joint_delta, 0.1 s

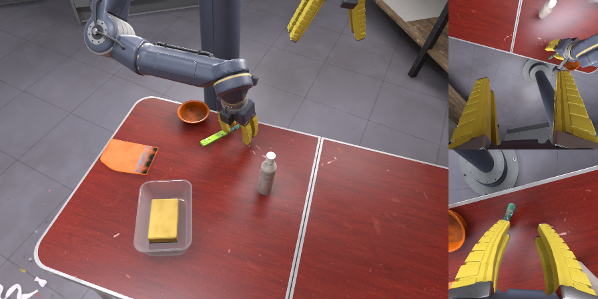R joints 45 8 -73 85 91 -110 -39, 469 68 31, -16 12 -98, 60 80 0, 51. L joints 87 51 -83 125 -128 117 -141, 470 240 353, 0 0 -100, 7 -100 0, 110. Camera 1117 35 778, -61 -1 -79, -2 100 0

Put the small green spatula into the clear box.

R529524486561529470593491 L500500500501500500500500
